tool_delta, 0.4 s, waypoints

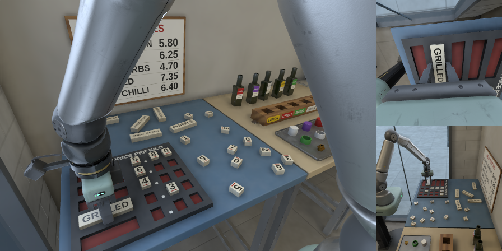R -170 384 288, 0 100 0, -46 0 89, 34. Base. Camera 413, 1 50 86, 100 -2 0

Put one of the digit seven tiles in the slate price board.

R500500497500500500510
